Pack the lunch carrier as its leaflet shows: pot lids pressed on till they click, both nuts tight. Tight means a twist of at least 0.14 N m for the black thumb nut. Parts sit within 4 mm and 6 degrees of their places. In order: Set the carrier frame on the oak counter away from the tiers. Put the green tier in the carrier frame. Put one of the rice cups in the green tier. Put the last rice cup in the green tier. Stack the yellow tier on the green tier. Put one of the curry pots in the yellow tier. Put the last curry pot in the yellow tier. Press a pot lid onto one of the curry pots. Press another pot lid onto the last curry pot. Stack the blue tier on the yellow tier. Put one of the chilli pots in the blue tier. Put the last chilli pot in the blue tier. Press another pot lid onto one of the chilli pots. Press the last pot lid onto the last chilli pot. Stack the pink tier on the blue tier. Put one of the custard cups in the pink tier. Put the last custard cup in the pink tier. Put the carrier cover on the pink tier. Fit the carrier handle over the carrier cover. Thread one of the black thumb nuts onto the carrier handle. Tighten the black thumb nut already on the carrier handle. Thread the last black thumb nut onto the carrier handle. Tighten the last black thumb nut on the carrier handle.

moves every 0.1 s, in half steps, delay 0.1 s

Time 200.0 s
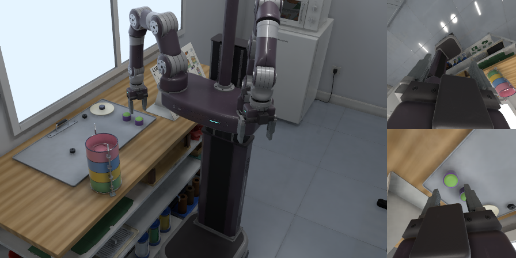C534 R441775690500600500413500450060e451649678 L561700531500600500403500476094e567603587

R500498500
R500500500
R502512499
R500526500502500501500
R500540500
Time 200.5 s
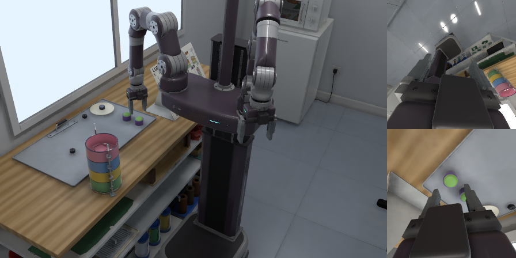C534 R441776690500600500413500450060e451650678 L561700530500600500403500476094e567603587

R502548499e499548502 Le500498500
R502544499e505546496 Le500496500
R500532500e507536494 Le499496498
R501522498
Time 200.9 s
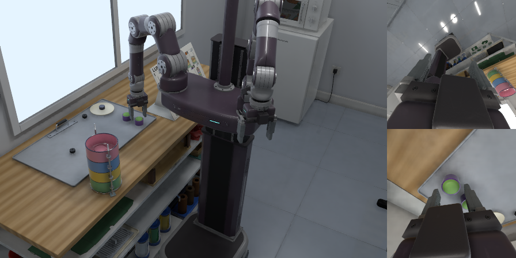C534 R441786690500600500413500450060e450661679 L561700531500600500403500476094e567603587

R501514498
hold
hold
hold
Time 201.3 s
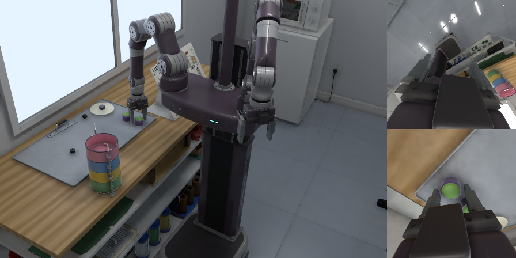C534 R441789690500600500413500450060e450663679 L561700531500600500403500476094e567603586

R501498498500500500479
hold
hold
hold
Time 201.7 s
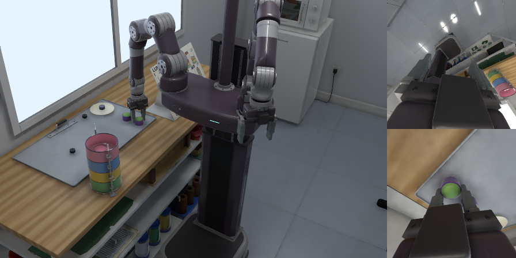C534 R441789690500600500413500450045e450663679 L561700531500600500403500476094e567603586

R499496498
R499478498500500500493
R501454498
R501430496500500500504
R501416487
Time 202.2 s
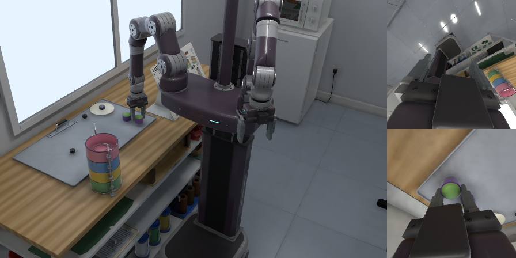C534 R441784690500600501413500450045e451659678 L560700531500600500403500476094e567603586

R496414457498500499500
R490420426
R485430402
R483436386
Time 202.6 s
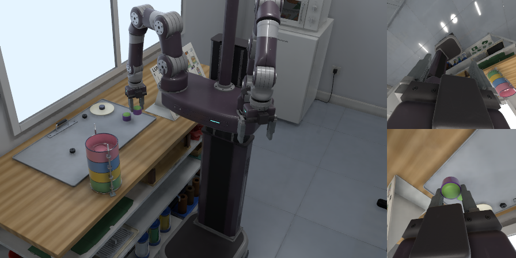C534 R440767682500600501413500451045e453642668 L561700531500600500403500476094e567603586

R482440383
R484440382e497442422 Le500498500
R484440382e492440427 Le499500498
R482442385e501446429 Le499502498
